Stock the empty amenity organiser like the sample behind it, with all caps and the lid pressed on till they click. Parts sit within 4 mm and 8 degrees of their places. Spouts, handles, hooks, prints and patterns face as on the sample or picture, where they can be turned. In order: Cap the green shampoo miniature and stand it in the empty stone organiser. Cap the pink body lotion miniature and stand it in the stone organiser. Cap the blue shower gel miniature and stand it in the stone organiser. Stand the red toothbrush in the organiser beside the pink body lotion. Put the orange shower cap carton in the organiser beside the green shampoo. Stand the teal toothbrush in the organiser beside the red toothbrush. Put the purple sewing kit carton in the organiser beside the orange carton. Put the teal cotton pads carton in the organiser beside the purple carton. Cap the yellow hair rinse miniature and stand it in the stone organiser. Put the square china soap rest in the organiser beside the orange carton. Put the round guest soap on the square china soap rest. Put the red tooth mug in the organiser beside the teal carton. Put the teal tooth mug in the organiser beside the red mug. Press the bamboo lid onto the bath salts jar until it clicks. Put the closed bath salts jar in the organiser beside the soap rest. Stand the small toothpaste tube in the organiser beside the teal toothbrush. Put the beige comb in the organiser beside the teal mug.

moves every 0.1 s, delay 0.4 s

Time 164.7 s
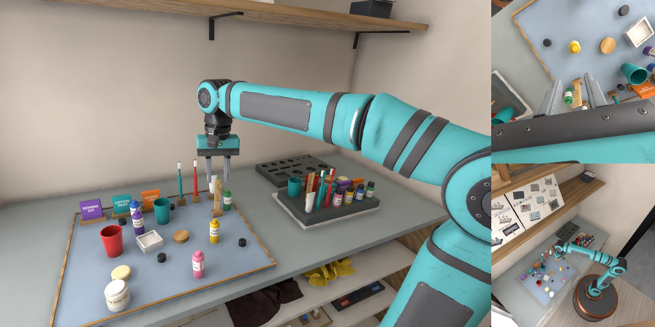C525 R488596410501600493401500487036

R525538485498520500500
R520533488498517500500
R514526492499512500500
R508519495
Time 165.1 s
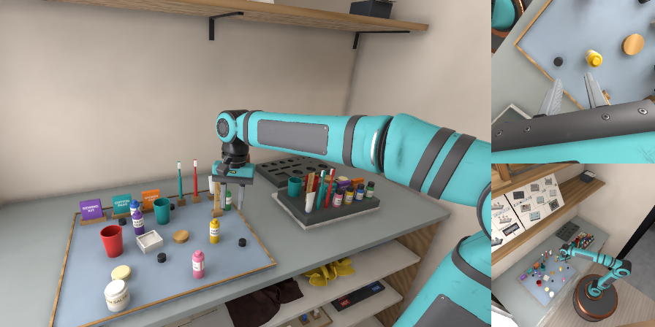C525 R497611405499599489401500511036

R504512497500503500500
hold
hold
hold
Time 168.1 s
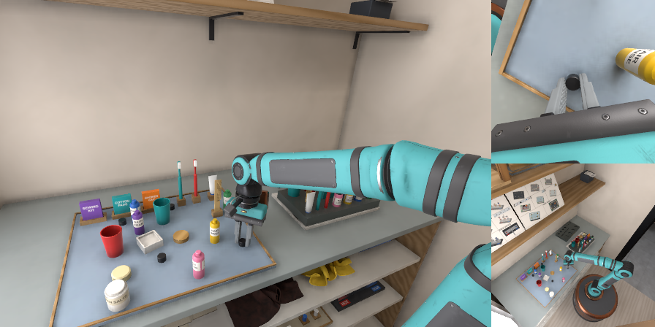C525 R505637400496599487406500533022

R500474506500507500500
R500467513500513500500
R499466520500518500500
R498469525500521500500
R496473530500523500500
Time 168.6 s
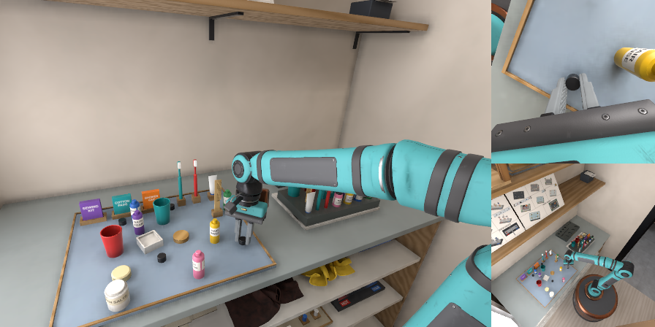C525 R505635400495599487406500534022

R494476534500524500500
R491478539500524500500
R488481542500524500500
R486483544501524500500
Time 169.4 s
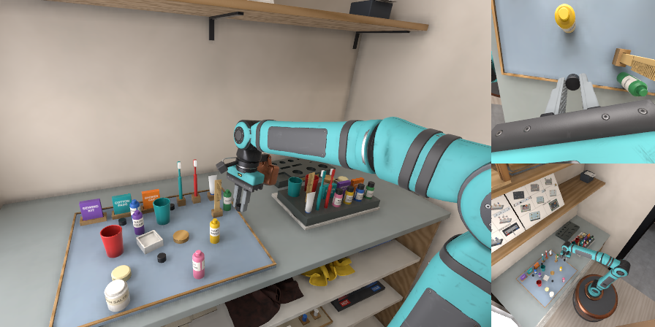C525 R501617421490599490434500575022

R489494528500523500500
R490495524500523500500
R491496522501523500500
R492499519501523500500
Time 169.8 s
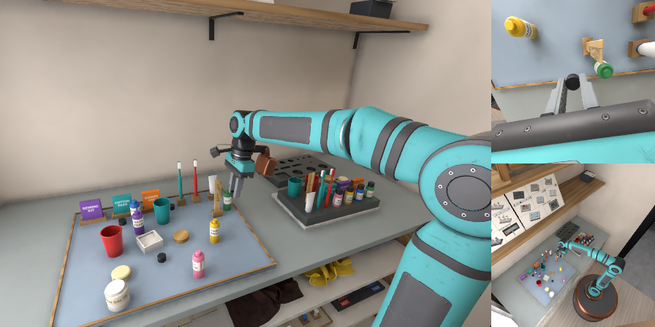C525 R496615433488599493454500589022

R493502517500521500500
R495505511500515501500
R497507507
R499506502
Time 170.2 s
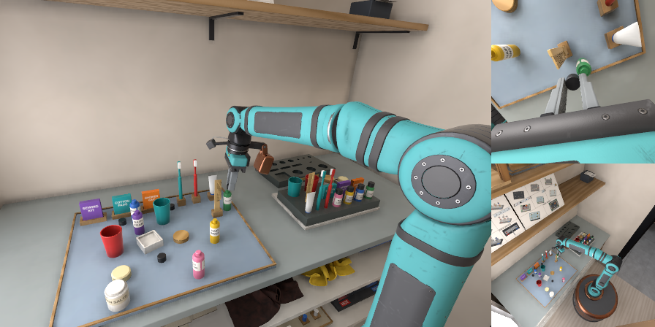C525 R492614442487599497482500598022

hold
hold
hold
R501503499
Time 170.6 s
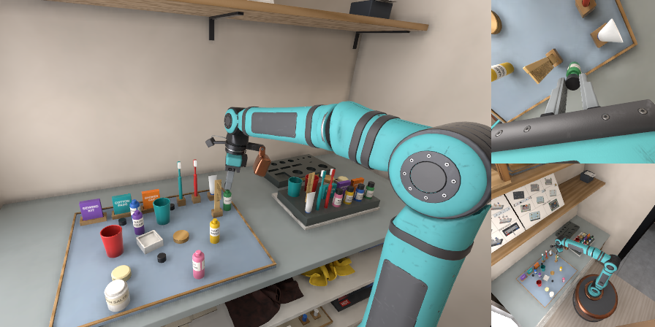C525 R491616445486599499495500600022

R501506499
R501509499
R501510500
R501510500
R501510499
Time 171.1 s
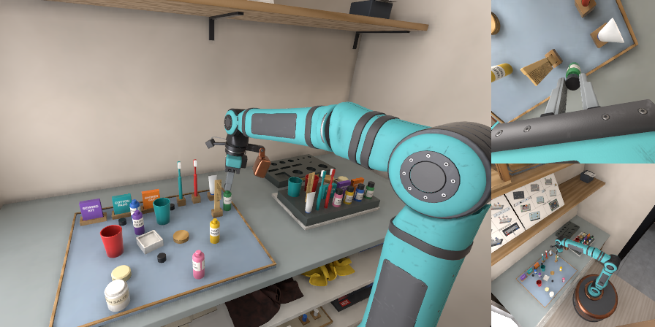C525 R491617445486599499495500600022

R500509499
R500510499
R500511500500500499500
hold
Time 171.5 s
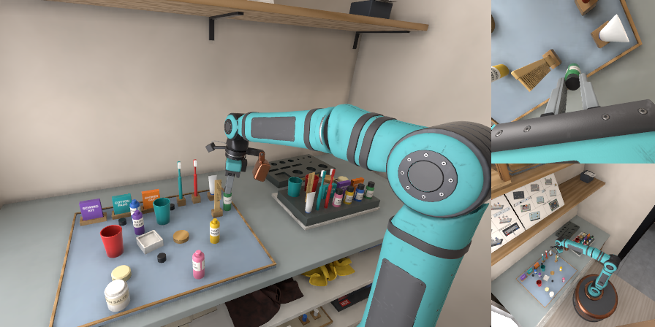C525 R491620445485599499495500600022

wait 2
R500503499
R501494500
R503482504
R506470510
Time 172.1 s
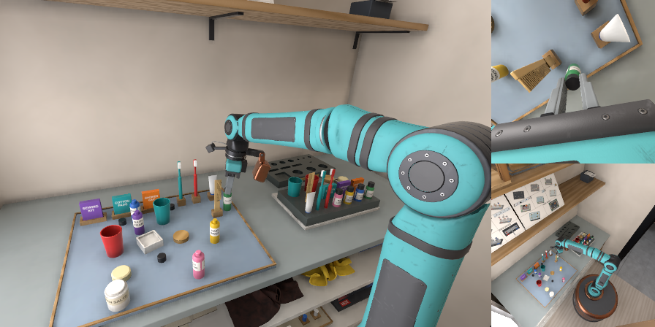C525 R491620445485599499495500600022

R515465525
R522469541
R529480556
R533488563
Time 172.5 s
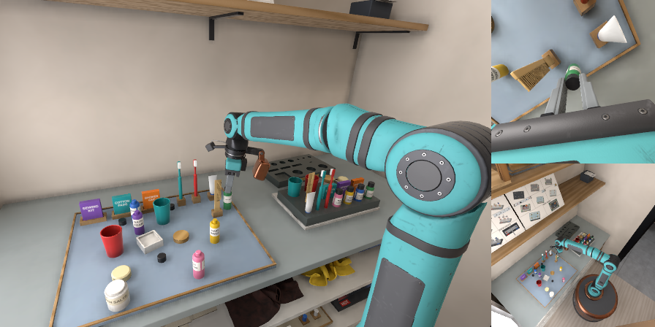C525 R491616446486599499495500600022

R535494566
R535497566
R535499566501500500500
R535500566
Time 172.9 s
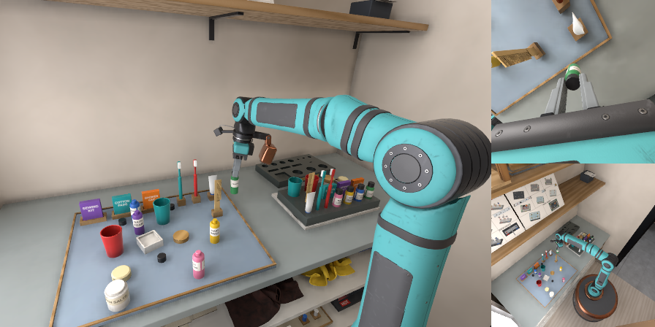C525 R499609462486599499494500600022

R536501566
R536500566501499500500
R536500566
R535499566
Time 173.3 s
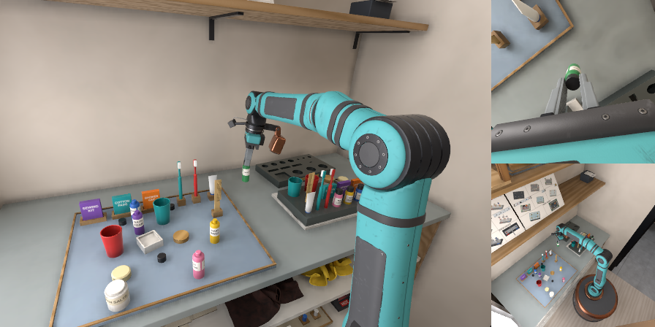C525 R509608484486599499494500600022

R533499565
R530500562
R525503553
R520506543
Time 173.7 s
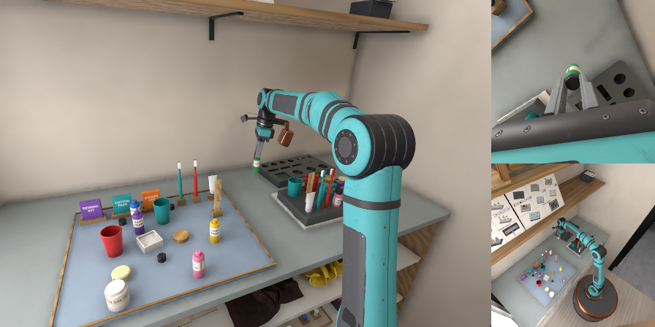C525 R520608506486599499493500600022

R513508527500499500500
R507509515
hold
R500503500501500500500
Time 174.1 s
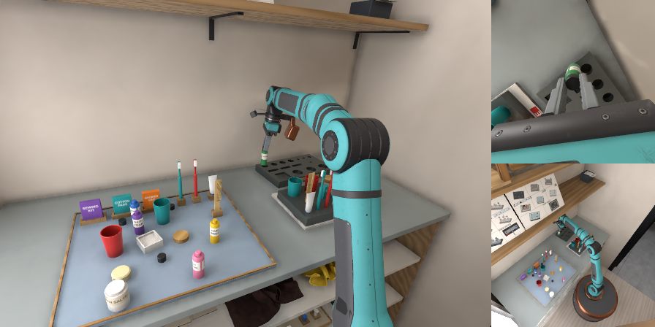C525 R529610525486599499493500600022

hold
hold
hold
hold
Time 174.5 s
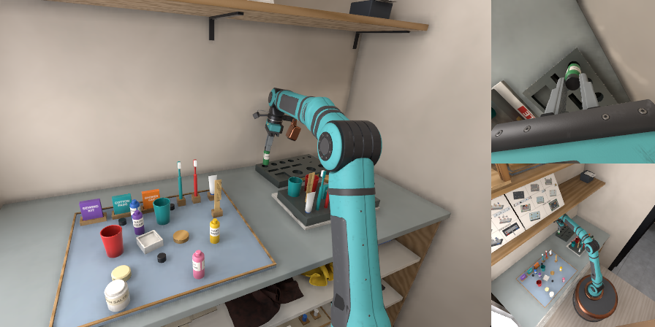C525 R531612529485599499492500600022

hold
hold
R498498499
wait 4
R500500498
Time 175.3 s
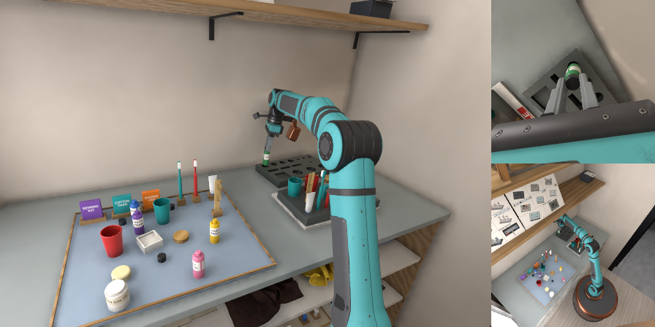C525 R531612529485599499493500600022

R499502498
R499504498
R498505498
R499506499
R499506499
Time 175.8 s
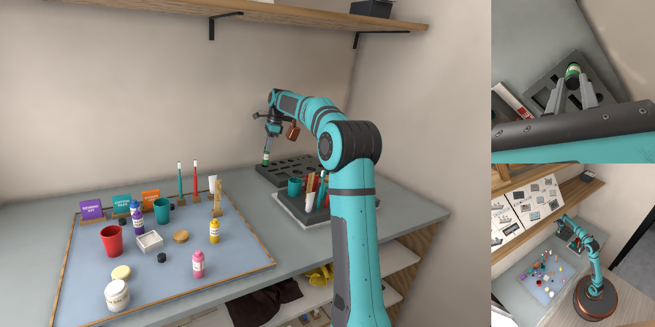C525 R530613529485599499493500600022

R499506499
R499506499
R499506498
R500506498
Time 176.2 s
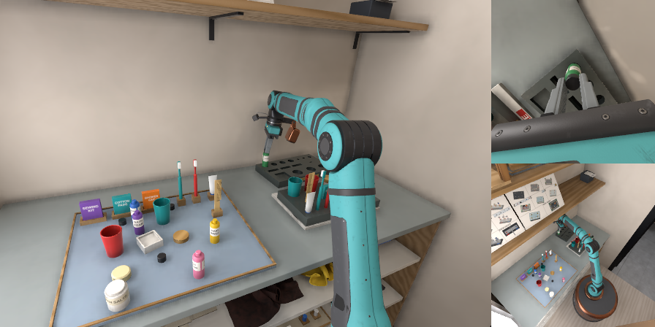C525 R530615529485599499493500600022

R500505498
R500505499
R500504499
R499504499
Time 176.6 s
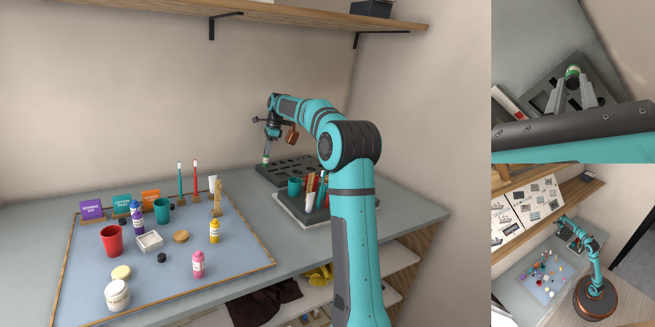C525 R530618528485599499493500600022

hold
hold
R500499499
R500499499
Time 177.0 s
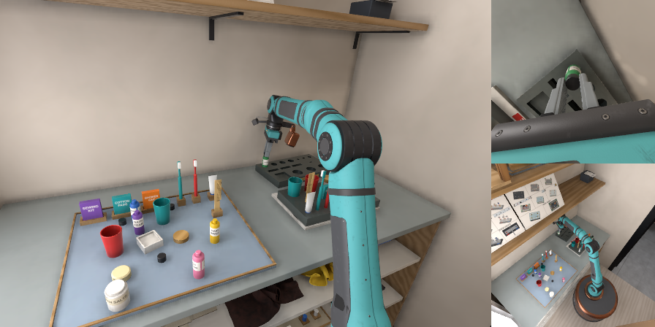C525 R530619528485599499493500600022

hold
hold
R500499499500500500510
R500499499500500500509
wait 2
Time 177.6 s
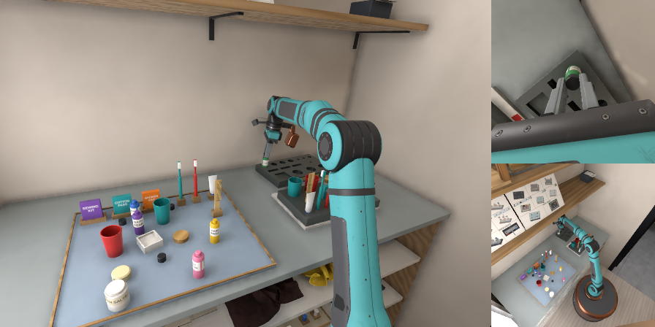C525 R530620528485599499493500600022

R499495498
R499489498
R497479496
R493468490
R486462478500499499500
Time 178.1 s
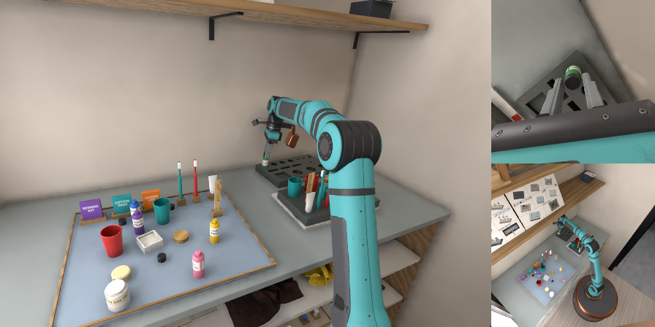C525 R530620529485599499493500600031

R477463463
R469469451
R465478443500499499500
R462484440500498499500
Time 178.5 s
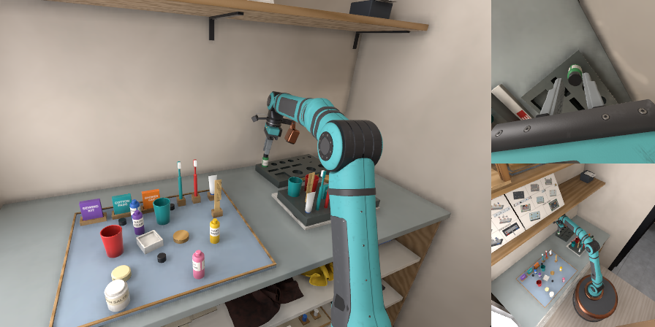C525 R528612526485599499493500600031

R462488438500498498500
R461489438
R462490437500498499500
R462491438500498499500
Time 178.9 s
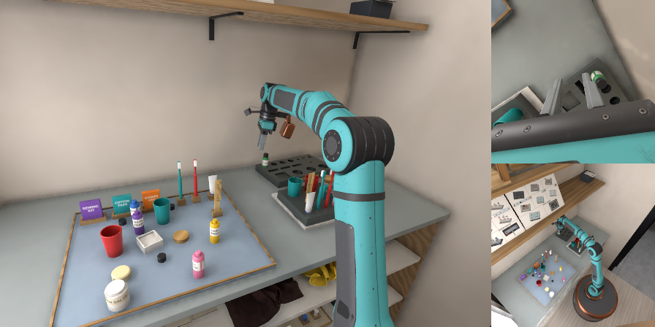C525 R518604510487599499491500600031

R463491437500498499500
R464492437500498498500
R464492437
R465493437500498498500
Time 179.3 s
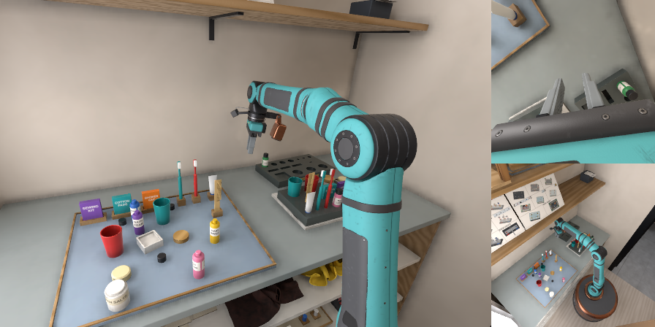C525 R508601492488599499489500599031

R465495437
R465497436499498498500
R465499436
R465502437499498498500
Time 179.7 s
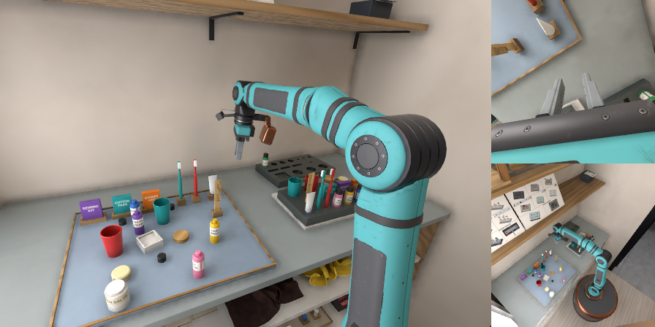C525 R495599469491600500487499599031

R465505437500499498500
R465509437500499498506
R466513437500499498500
R467516438
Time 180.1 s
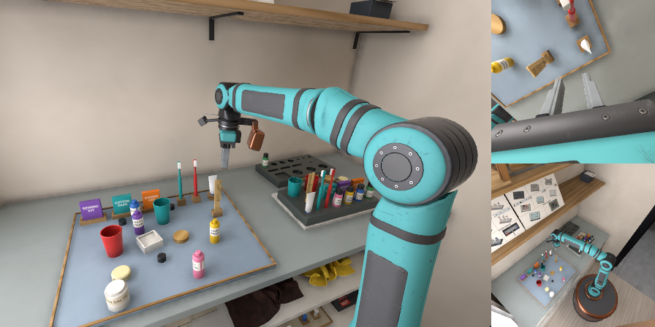C525 R484599449493600499486500599031

R467518439500499498500
R468520439
R469523439500499498500
R470525440
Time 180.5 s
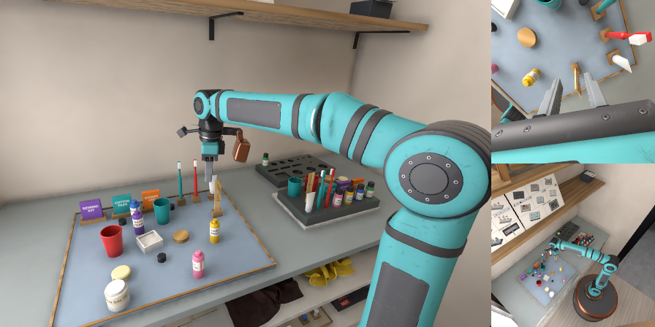C525 R473603428496600500485500599037

R472527440499498499500
R472528441
R474529444499499499500
R477527450500499499500
